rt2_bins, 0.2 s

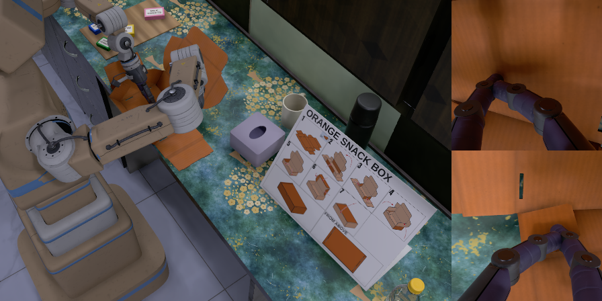R 464 -135 859, 5 24 -97, -2 97 24, 0, tips 0 27 136, 0 33 156. L 395 21 813, 9 -41 -91, 4 91 -41, 0, tips 0 -26 137, 0 -33 156. Base. Camera -31 -1018 2006, 35 49 -80, 81 -58 0

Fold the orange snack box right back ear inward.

0 120 112 135 128 128 128 255 128 127 128 128 128 129 128 128 128 128 128 128 255 128 128 128 128 130 128 128 128 128
